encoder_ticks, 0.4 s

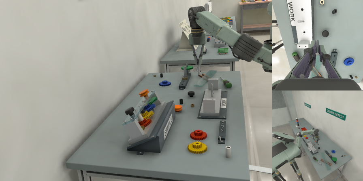R joints -51 110 60 109 60 109 37, 608 -65 200, 1 0 -100, 96 -27 1, 8. Torso joints 602. Base. Camera 855 1407 568, 6 -95 -32, -99 -3 -11
1469,3305,2733,3292,2727,3284,2467,8,602,0,0,2048

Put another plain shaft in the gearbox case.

1272,3298,2720,3362,2704,3265,2595,0,603,0,0,2048
